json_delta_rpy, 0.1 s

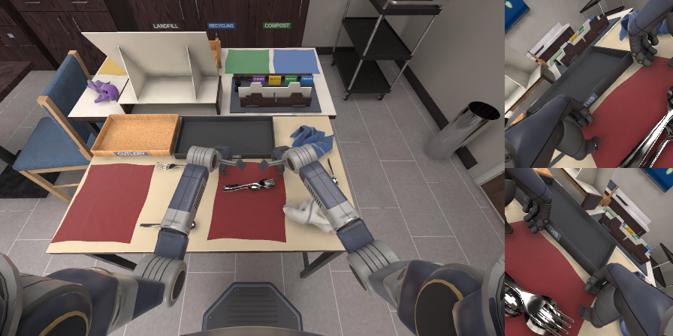R 565 -97 15, 0 0 -100, 98 21 0, 26, tips 15 26 124, 21 67 125, 4 67 125, -12 68 122, -28 70 109. L 566 100 16, 0 0 -100, -98 20 0, 27, tips 15 -26 124, 21 -68 125, 4 -68 125, -13 -68 122, -27 -70 110. Base. Head 0 56. Camera 104 0 707, 56 0 -83, 0 -100 0

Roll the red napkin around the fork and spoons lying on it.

{"right": {"position": {"x": -0.5, "y": 0.0, "z": -1.3}}, "left": {"position": {"x": 0.0, "y": 0.1, "z": -0.3}, "grip": 0.29}}
